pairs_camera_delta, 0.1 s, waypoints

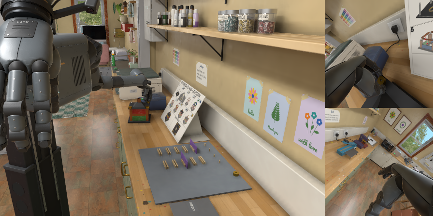R -161 15 357, 0 94 33, 19 32 -93, 96, tips 17 -13 122, 29 106 123, 6 107 125, -18 107 121. L -105 -55 1820, 1 95 32, -39 30 -87, 26, tips 17 -26 123, 25 -68 125, 6 -68 125, -13 -40 66. Base. Camera 660, 0 -95 -32

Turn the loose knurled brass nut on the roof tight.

R: position x=+2 y=-1 z=+1 rotation rx=+0.0 ry=+0.0 rz=-0.2 thumb thumb_x=+0 thumb_y=+0 thumb_z=+0 | L: position x=+0 y=-1 z=+2 rotation rx=+0.0 ry=-41.2 rz=-14.4 grip=+1 thumb thumb_x=+0 thumb_y=+0 thumb_z=+0 index index_x=+0 index_y=+0 index_z=+0 middle middle_x=+0 middle_y=-1 middle_z=+0 ring ring_x=+0 ring_y=-1 ring_z=-1 | base forward=+0 left=+0 turn_left=+0.0
